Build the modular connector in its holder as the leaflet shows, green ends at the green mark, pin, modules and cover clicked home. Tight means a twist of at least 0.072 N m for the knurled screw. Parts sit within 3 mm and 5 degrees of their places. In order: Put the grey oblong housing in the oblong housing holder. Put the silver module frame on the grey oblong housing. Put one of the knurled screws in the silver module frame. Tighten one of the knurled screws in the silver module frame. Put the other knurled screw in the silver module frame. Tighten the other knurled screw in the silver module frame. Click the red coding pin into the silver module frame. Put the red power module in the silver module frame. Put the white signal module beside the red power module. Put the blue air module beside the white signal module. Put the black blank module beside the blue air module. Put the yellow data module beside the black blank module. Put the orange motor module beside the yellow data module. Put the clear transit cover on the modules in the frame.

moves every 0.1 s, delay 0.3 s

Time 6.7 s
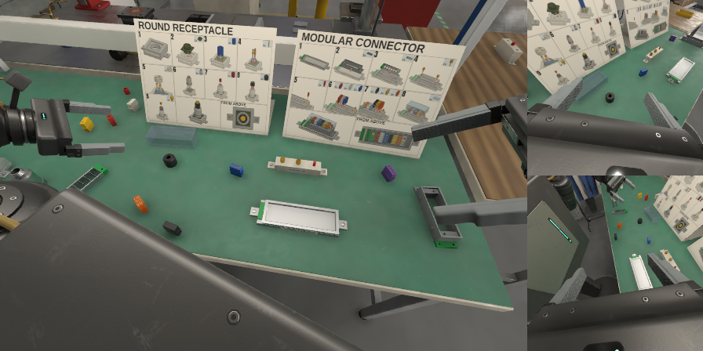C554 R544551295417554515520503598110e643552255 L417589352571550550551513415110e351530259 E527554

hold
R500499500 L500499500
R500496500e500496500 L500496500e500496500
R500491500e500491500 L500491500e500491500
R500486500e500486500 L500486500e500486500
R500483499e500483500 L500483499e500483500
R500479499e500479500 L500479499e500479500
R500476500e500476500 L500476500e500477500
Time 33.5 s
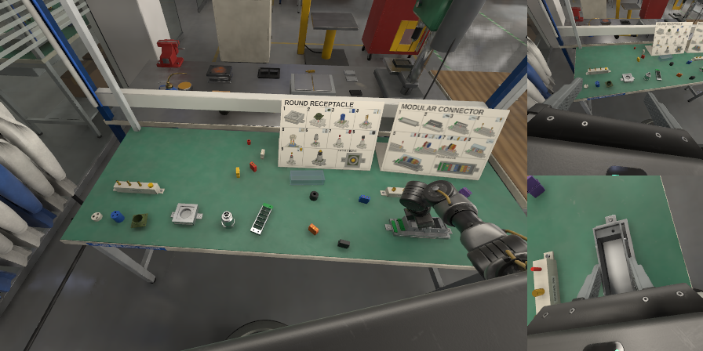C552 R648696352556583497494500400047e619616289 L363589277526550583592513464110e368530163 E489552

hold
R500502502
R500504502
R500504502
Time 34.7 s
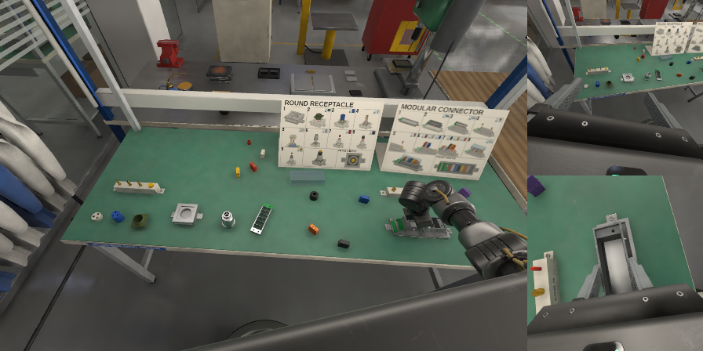C552 R648698353556583497494500400047e619616291 L363589277526549583592513464110e368530163 E489552

R500501499
R500497499
R500492500
R500488500
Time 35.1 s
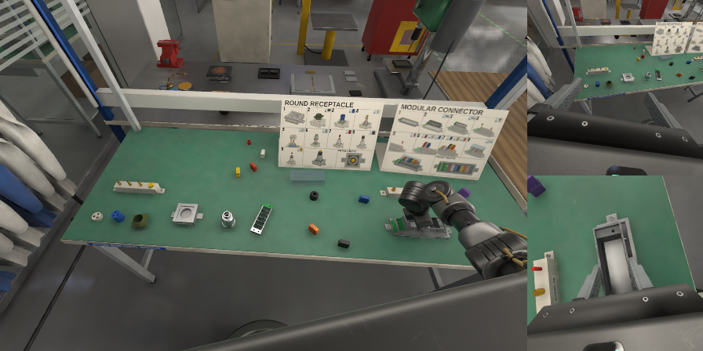C552 R648698353556583497494501400047e619616291 L363589277526549583592513464110e368530164 E489552

R499491499
hold
R500499500
hold
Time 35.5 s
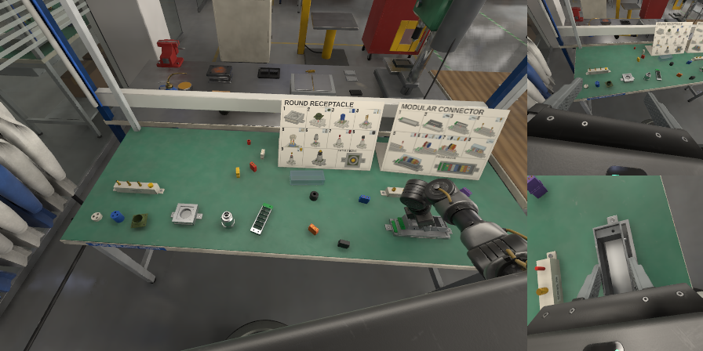C552 R648695353555583497494500400047e619616289 L363589277526550583592513464110e368530163 E489552

hold
hold
R499501496500501500500
R498503493
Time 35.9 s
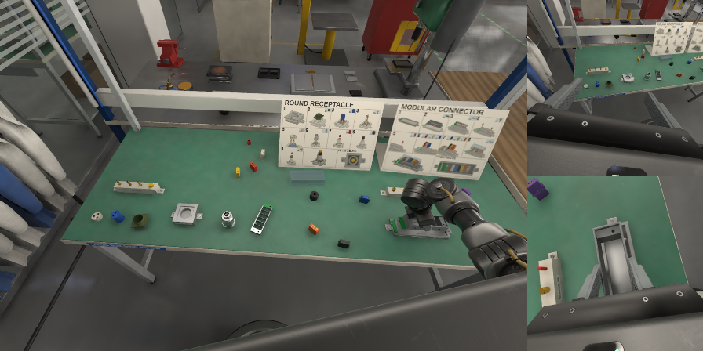C552 R648694353556583497494500400047e620616289 L363589277526550583592513464110e368530163 E489552

R499505495
R500505498
R500505500
R500505500
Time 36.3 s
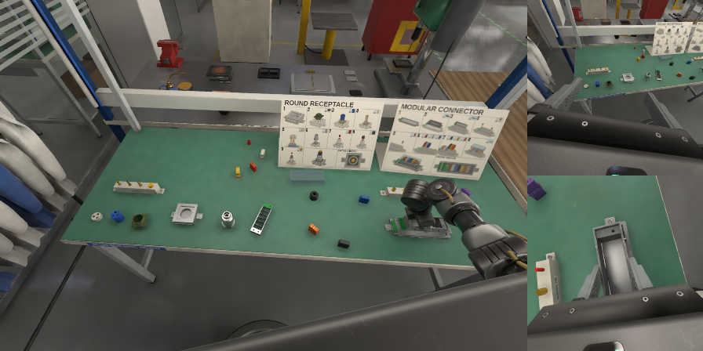C552 R648695351556583496494500400047e620616288 L363589277526550583592513464110e368530163 E489552

R499505500
R499504500
hold
hold
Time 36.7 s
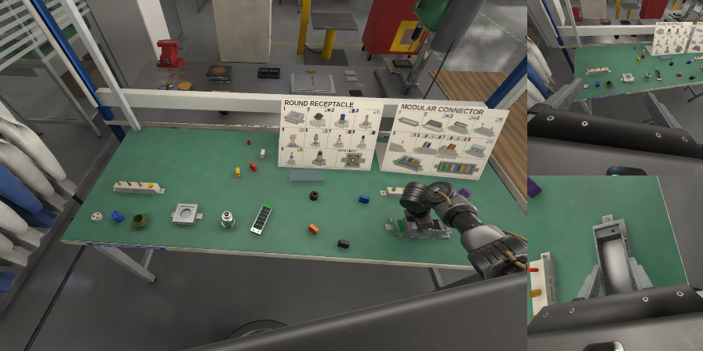C552 R648698351556583496494500400047e619616289 L363589277526550583592513464110e368530163 E489552

R500500500
hold
R500501500500500500518
hold
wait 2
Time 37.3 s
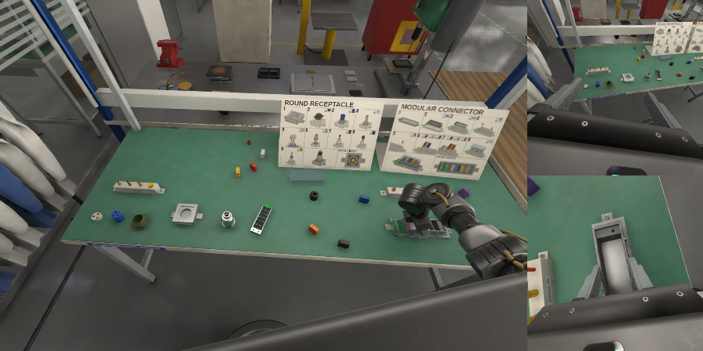C552 R648699351556583496493500400047e619616289 L363589277526550583592513464110e368530163 E489552

R500499500
R500495500
R500491500
R500485500
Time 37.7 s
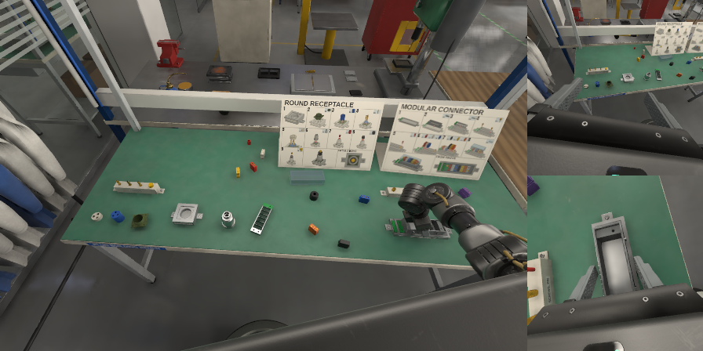C552 R648699351556583496493500400065e619616289 L363589277526550583592513464110e368530163 E489552

R499480500
R495476503
R489474507500502500500e489509500
R476478515500508502500
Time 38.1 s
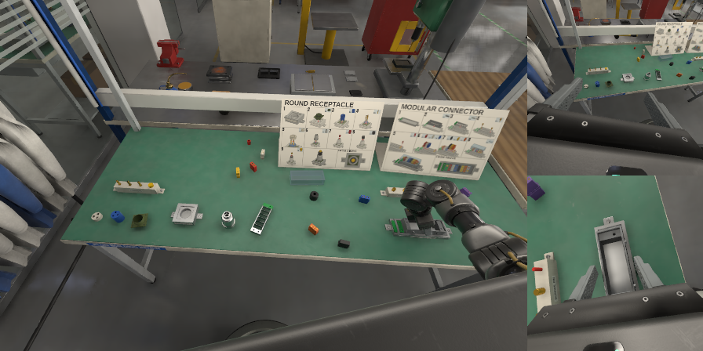C552 R648694351556583496494500400065e620616288 L363589277526550583592513464110e368530163 E489552

R463484522500514504500
R455490528501517505500
R451495530501519505500
R451498530501519505500
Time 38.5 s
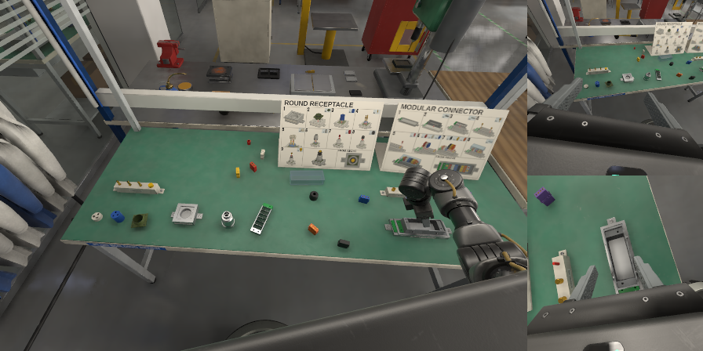C552 R640685356553584493486500401065e615620289 L363589277526549583592513464110e368530164 E489552

R451498530502519505500
R452499529503519505500
R451500529504519505500
R449500528504519505500
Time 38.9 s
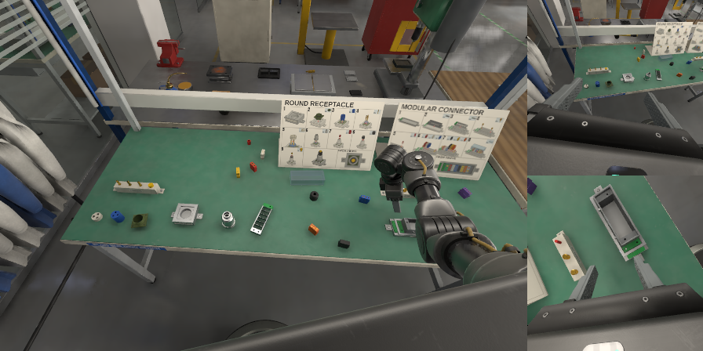C552 R617682370541589480456500410065e595619309 L363589277526550583592513464110e368530163 E489552

R448500525504519505500
R446501522504519505500
R445501517505519504500
R443500512505519504500
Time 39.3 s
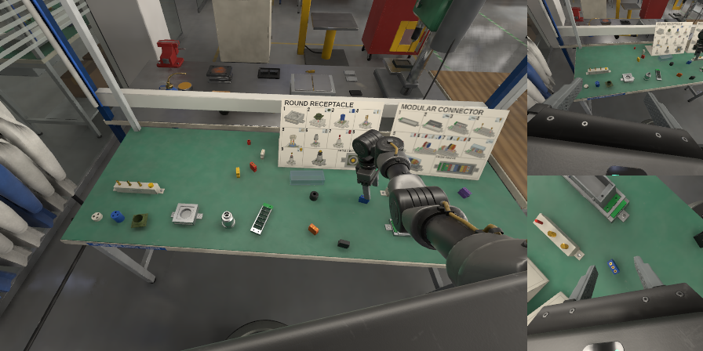C552 R599682380530592475435500424065e585613320 L363589277526550583592513464110e368530163 E489552

R442500507505519503500
R443500502505519503500
R443501497506519503500
R444501492506519503500
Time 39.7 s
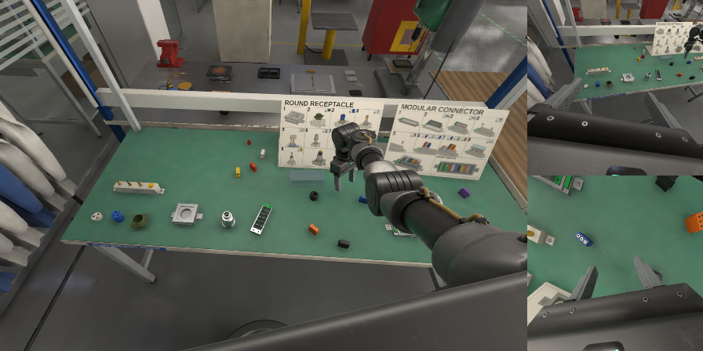C552 R575683386517595474416500445065e572608327 L363589277526550583592513464110e368530163 E489552

R445501487505518502500
R446501483505519501500
R447501480506519501500
R448501478506519501500
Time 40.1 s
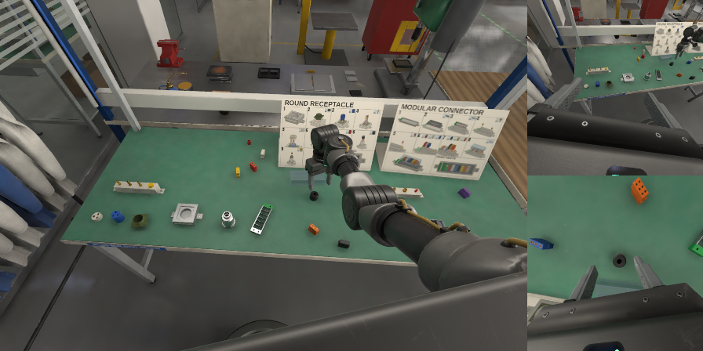C552 R551683385507598479404500470065e559614322 L363589277526550583592513464110e368530163 E489552

R448501477506519501500
R449502477506519500500
R451504477505518499500
R453506479505517499500
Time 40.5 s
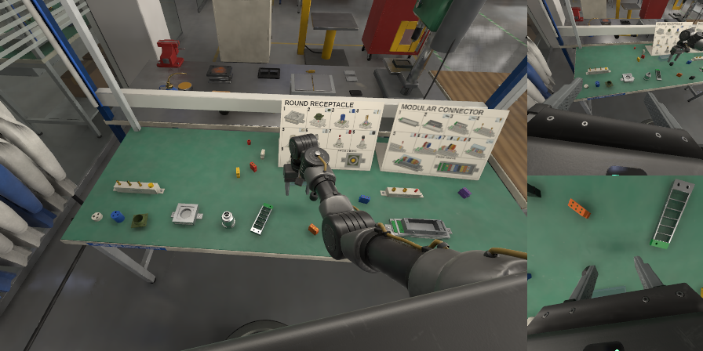C552 R528683376500599486400500498065e548624310 L363589277526550583592513464110e368530163 E489552

R457509481505516499500
R464513484504515499500
R471517486504513499500
R482520492503509500500
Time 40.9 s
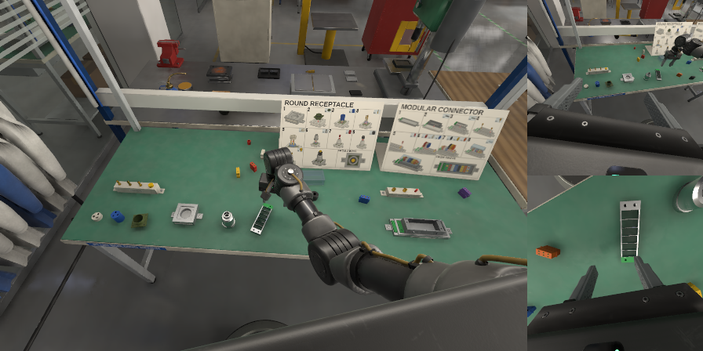C552 R507685367499600495403501525065e540629300 L363589277526550583592513464110e368530163 E489552

R492521496502506500500
R499514499
hold
hold
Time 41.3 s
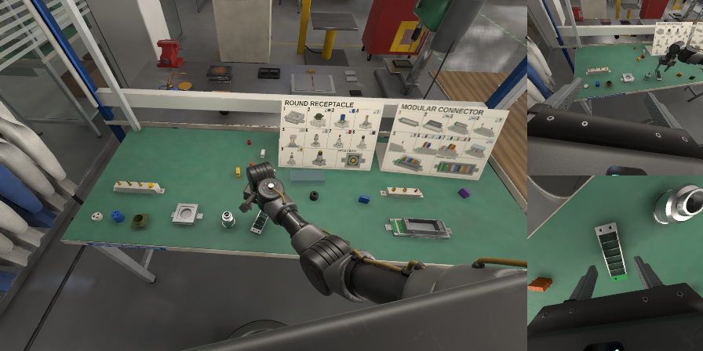C552 R497693362500600500409500541065e535630295 L363589277526550583592513464110e368530163 E489552

hold
R502507500500499500500
R504514500500498500488
R504516500500497500500
R502514500
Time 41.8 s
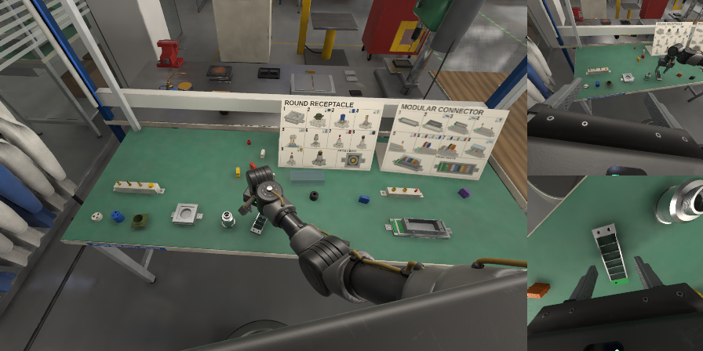C552 R496695362500600500409500542065e535630295 L363589277526550583592513464110e368530163 E489552

R501512500
R501510499
R500506500
hold
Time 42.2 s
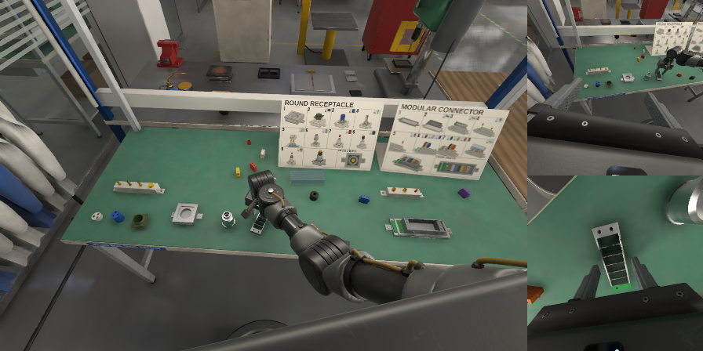C552 R498701362500600500408500539053e534630295 L363589277526550583592513464110e368530163 E489552

hold
R500500500500500500460
R500500500500500500460
R500499500500500500460
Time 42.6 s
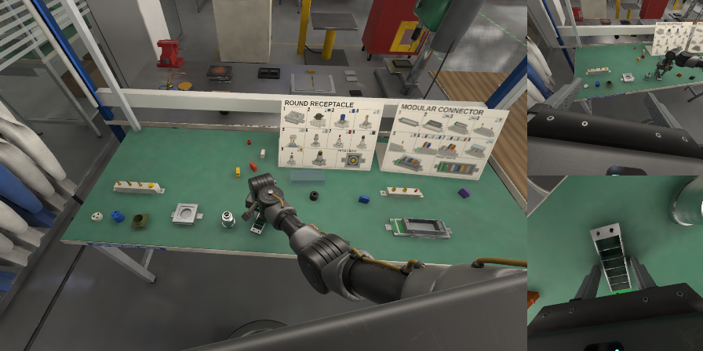C552 R498704362500600500408500539053e534629296 L363589277526550583592513464110e368530163 E489552

R500499500500500500460
hold
R500494500
R500487500
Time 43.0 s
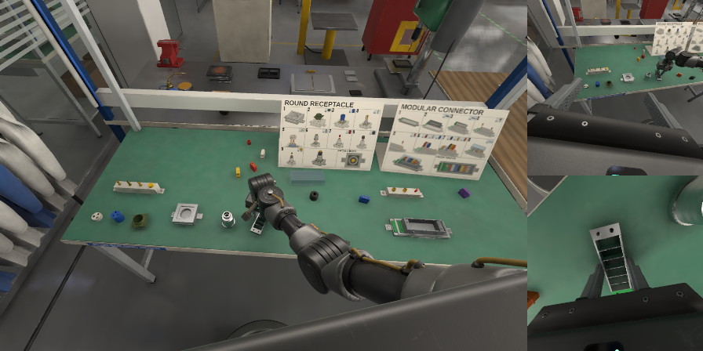C552 R498704362500600500408500539040e534629296 L363589277526550583592513464110e368530163 E489552

R501479500
R501475500
R500483499
R500494499
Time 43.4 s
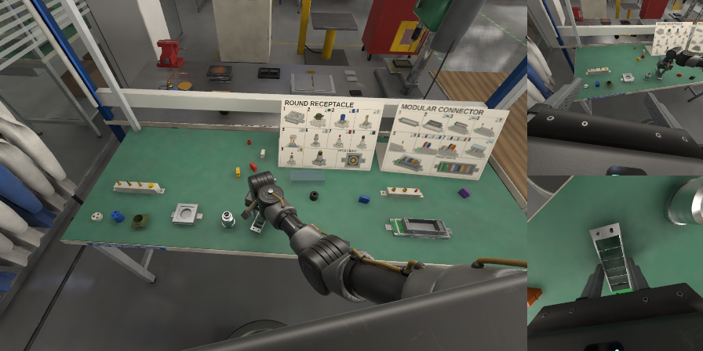C552 R498700362500600500408500539040e534630295 L363589277526550583592513464110e368530163 E489552

hold
hold
hold
R501484500500499500500
R505470499502498499500
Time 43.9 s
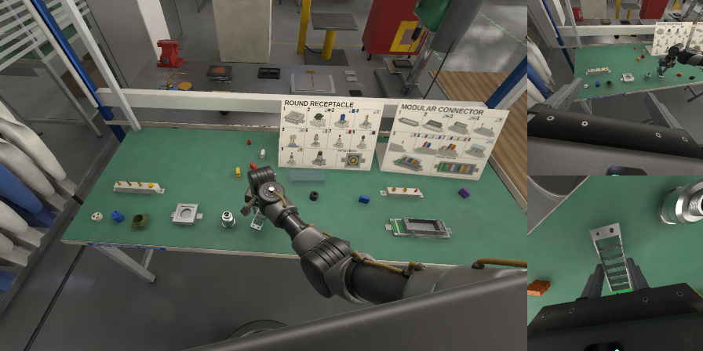C552 R498695361500600500408500539040e536631294 L363589277526550583592513464110e368530163 E489552

R519469496509492497500
R534476490516485494500
R546485484521479492500
R551492482522475490500
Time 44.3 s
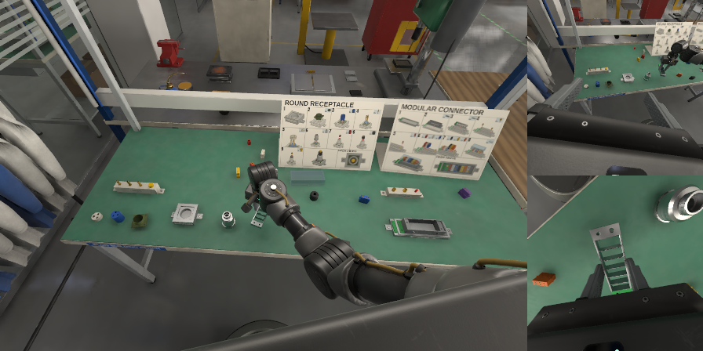C552 R499687361501600503407500537040e538631294 L363589277526550583592513464110e368530163 E489552

R552496480520471489500
R550497480517469489500
R550498480513468489500
R550497479511467488500
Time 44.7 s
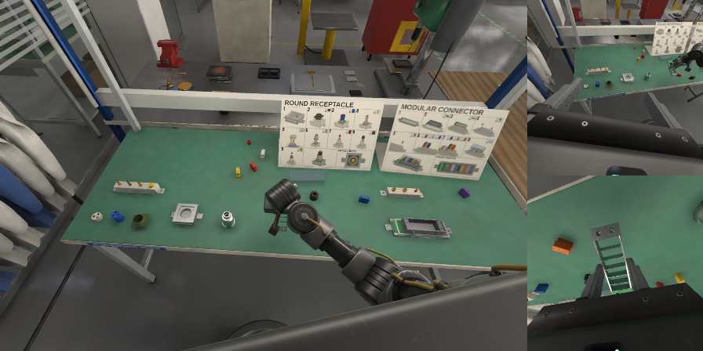C552 R518681355508594535400506506040e566639285 L363589277526549583592513464110e368530163 E489552

R549497477508467488500e580455504
R551498476504466487500e571451501
R549499476500466487500e559453492
R550499474497466487500e552449493
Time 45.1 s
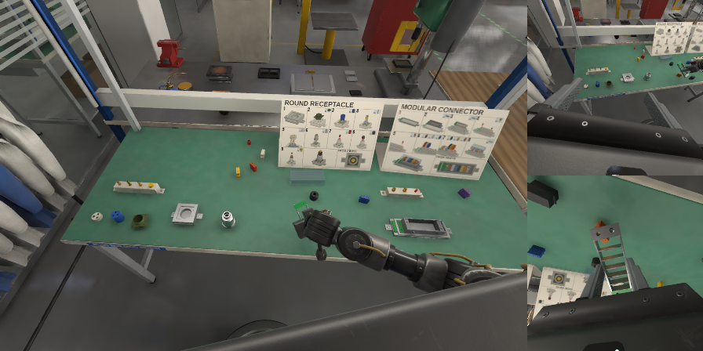C552 R542679345500583555414528458040e613623284 L363589277526549583592513464110e368530163 E489552

R549499474494467487500e544447498
R551500473491468487500e537445503
R551500473487469487500
R553500472484471486500
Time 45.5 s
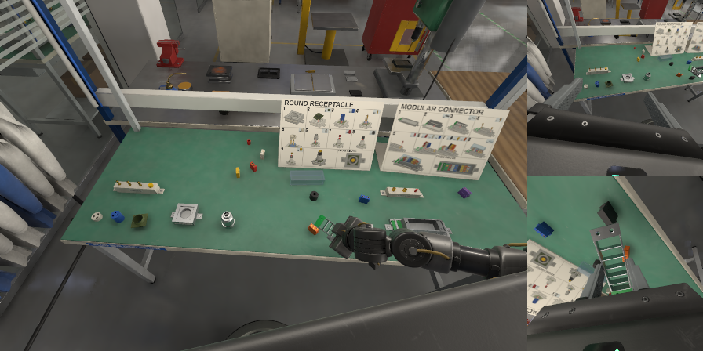C552 R560679335490585551445538425040e631608281 L363589277526550583592513464110e368530163 E489552

R551500473482474487500
R549500475480477488500
R544499477481481489500
R536499481483485491500
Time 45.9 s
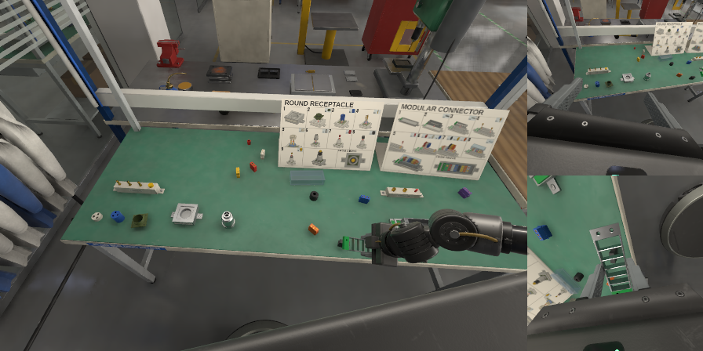C552 R581679323489595528490527404040e644587283 L363589277526550583592513464110e368530163 E489552

R522499489489492494500
hold
hold
hold
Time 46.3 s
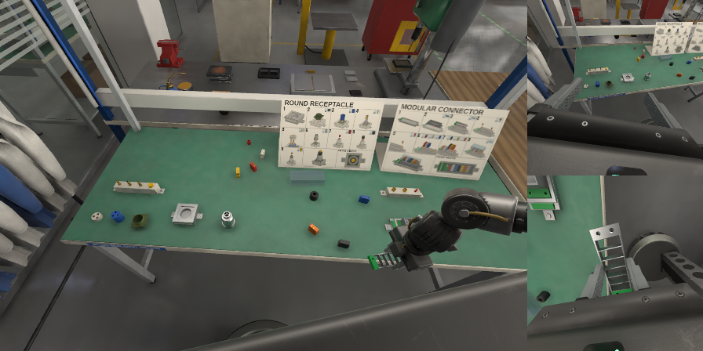C552 R598679313498600501518501402040e646579286 L363589277526550583592513464110e368530163 E489552

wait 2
R500500501
hold
R500500501
R500499501500499500500
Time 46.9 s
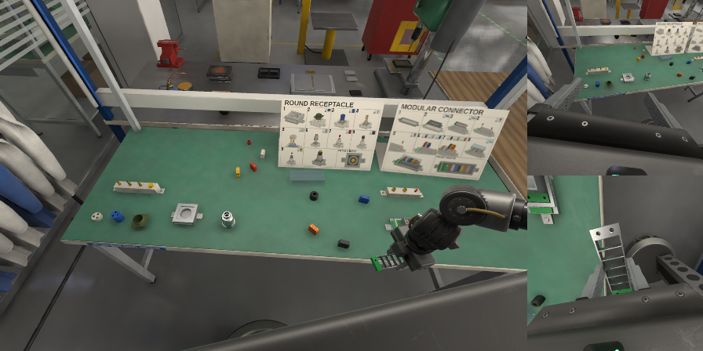C552 R599679313500600500519500402040e646579287 L363589277526550583592513464110e368530163 E489552

hold
hold
B500500497
B500500488
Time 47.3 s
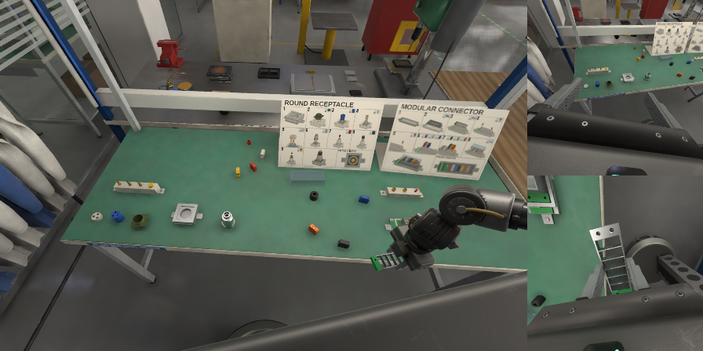C552 R599679314500600500519500402040e645580287 L363589277526550583592513464110e368530163 E489552

B500500474
R500500499 L501500501 B500500461
R501500499 B500500450
B500500441
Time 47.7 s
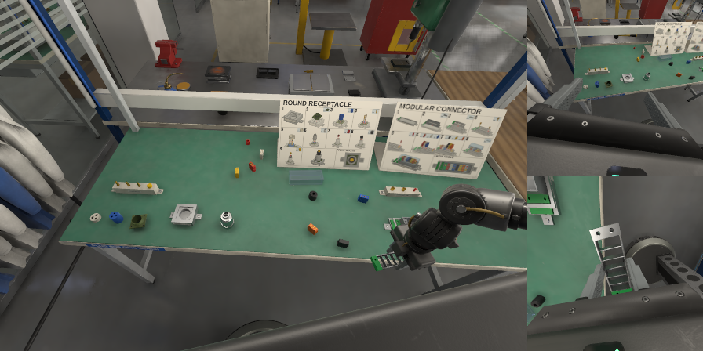C552 R599679314500600500519500402040e646580285 L363589277526550583592513464110e367530165 E489552

L500500501 B500500433
R500499499500501500500 L500500501 B500500428
B500500426
B500500426
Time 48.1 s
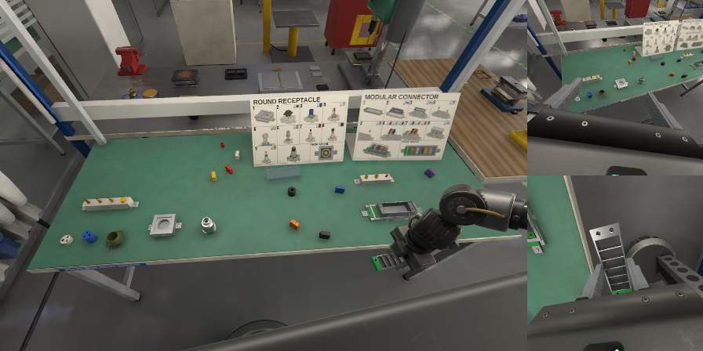C552 R599679313500600500519500402040e646580286 L363589277526550583592513464110e368530163 E489552

B500500430
B500500434
B500500442
B500500452
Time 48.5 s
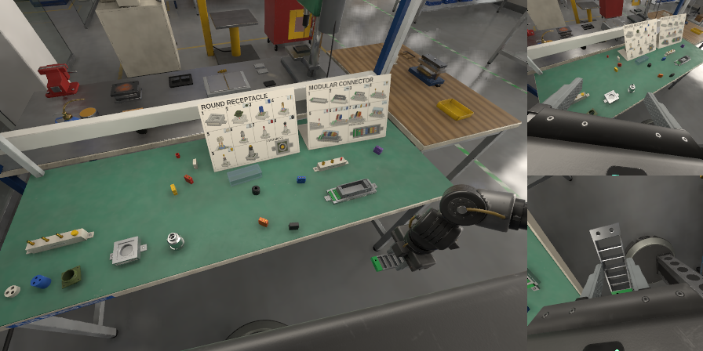C552 R599679313500600500518500402040e646579286 L363589278526550583592513464110e368530163 E489552

B500500464
L499500498 B500500476
R499499501 B500500489
R499499501500499500500 L499500498 B505500498
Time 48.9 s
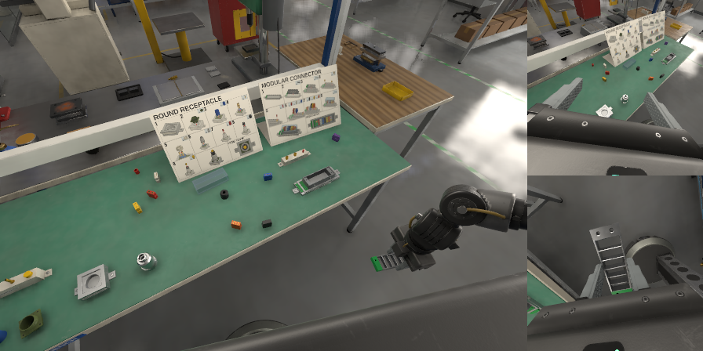C552 R599679313500600500519500402040e645579286 L363589278526550583592513464110e367530163 E489552

B514500501
R499500501500500500500 B526500501
B538500501
B548500501
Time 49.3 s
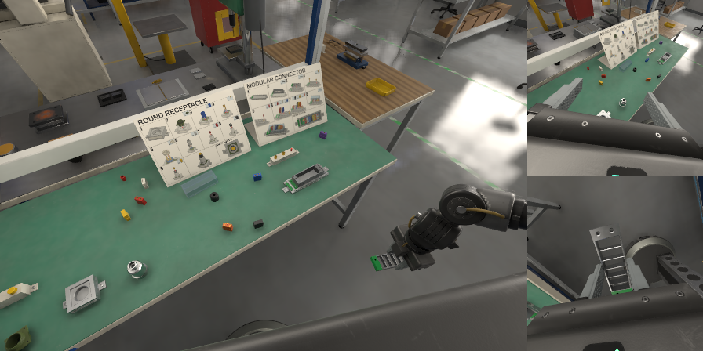C552 R599679314500600500519500402040e645580287 L363589277526549583592513464110e368530164 E489552

B555500500
R500500503 B560500500
B563500500
B563500501
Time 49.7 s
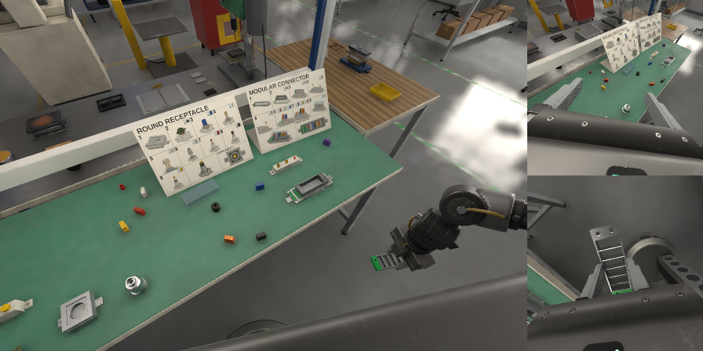C552 R599679314500600500519500402040e645580287 L363589277526549583592513464110e368530164 E489552

B562500501
B557500500
B552500500
B543500500
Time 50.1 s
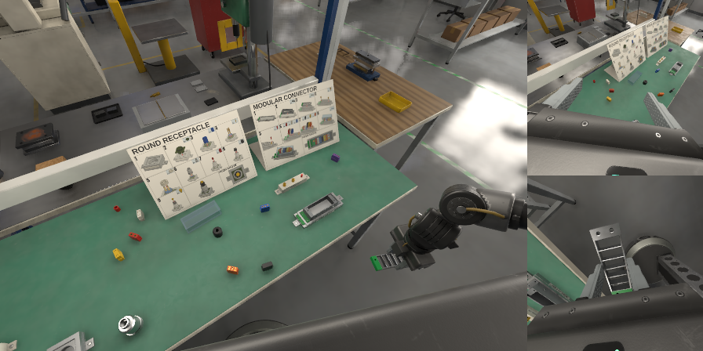C552 R599679314500600500519500402040e645580287 L363589277526550583592513464110e368530163 E489552

B533500500
B522500500
B510500501
B502500507
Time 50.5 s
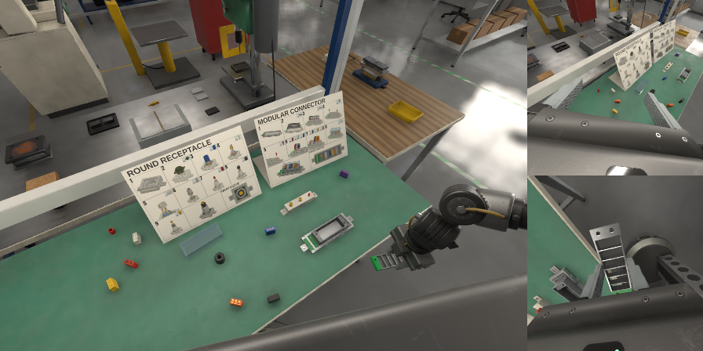C552 R599679313500600499519499402040e646580285 L363589277526550583592513464110e368530162 E489552

B499500521
L500499496 B499500539
R498499501 B500500553
L498501501 B501500561
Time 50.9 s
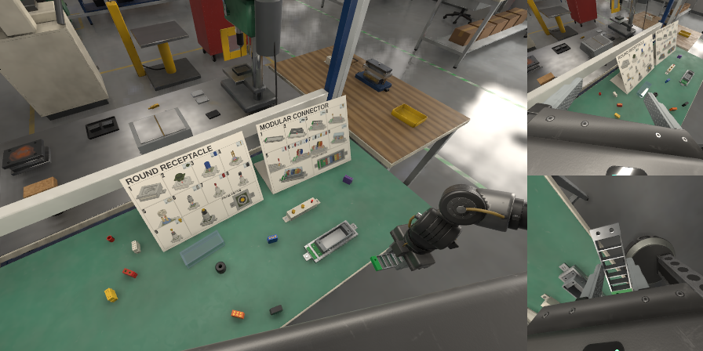C552 R599679313500600500519500402040e645579288 L363589277526550583592513464110e369530161 E489552

B500500564
B500500564
L500499497 B500500557
B500500545
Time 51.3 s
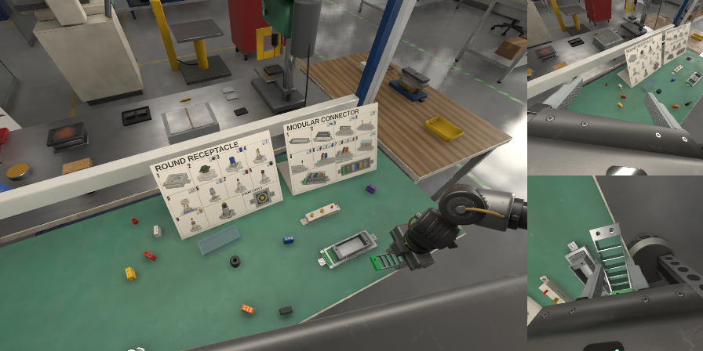C552 R599679314500600500519500402040e645580287 L363589277526550583592513464110e368530163 E489552

L501500500 B500500530
L501500503 B500500513
R501500500 L501500504
hold
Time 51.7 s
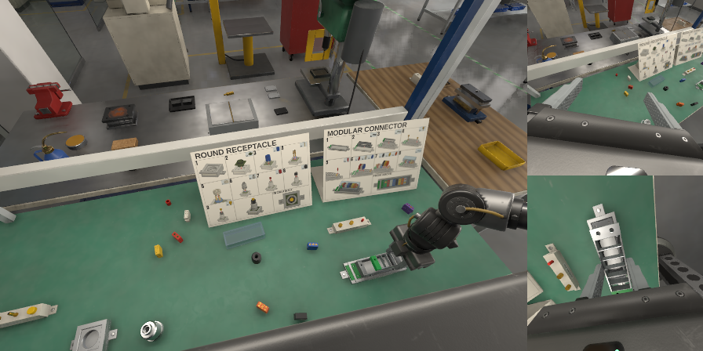C552 R599679314500600500519500402040e645580288 L363589277526549583592513464110e369530162 E489552

hold
hold
hold
hold
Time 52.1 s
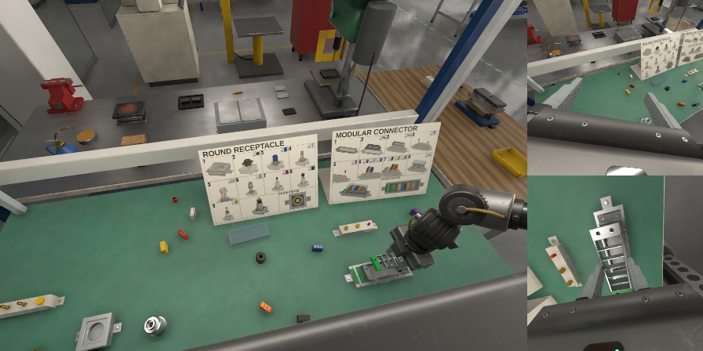C552 R599679313500600500519500402040e645580286 L363589277526550583592513464110e368530163 E489552

L500500500
hold
hold
hold
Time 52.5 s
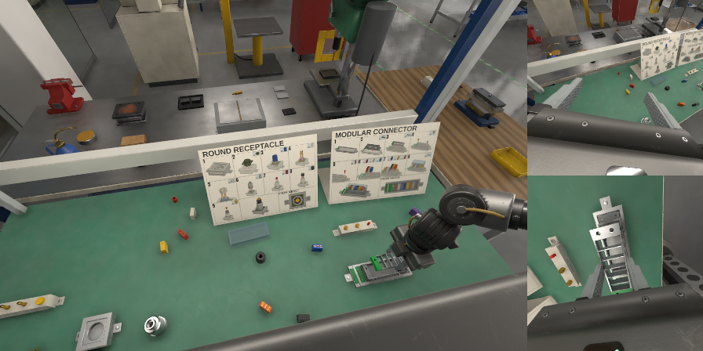C552 R599679314500600500519500402040e646580287 L363589277526550583592513464110e368530163 E489552

R500512499
R500524498
R499527497
R500522498
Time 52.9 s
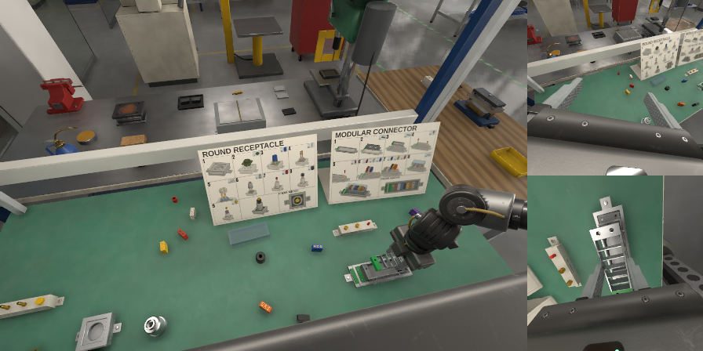C552 R599681314500600500519500402040e645581287 L363589277526550583592513464110e368530163 E489552

R500514498
hold
hold
hold
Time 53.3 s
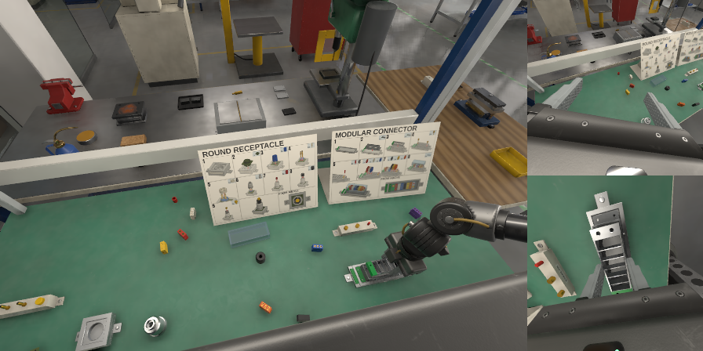C552 R599690313500600500519500402040e643586286 L363589277526550583592513464110e368530163 E489552

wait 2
R500498500
hold
R500499500
hold
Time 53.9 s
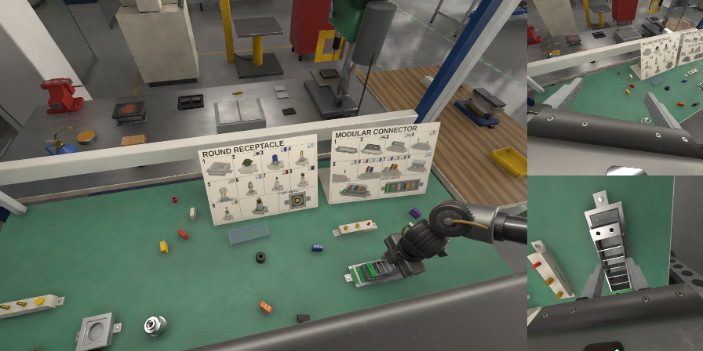C552 R599691312500600500519500402040e643586286 L363589277526550583592513464110e368530163 E489552

hold
R500501500
R500503500501500499500
R500505500
R500505500
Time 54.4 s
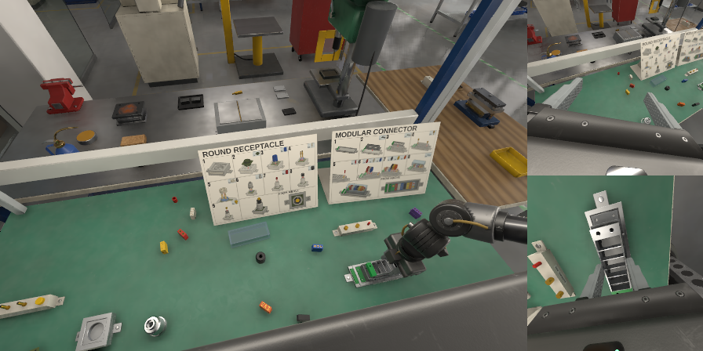C552 R599690312500600500519500402040e643586286 L363589277526550583592513464110e368530163 E489552

R500504500
R500504500
R500504500
R500503500
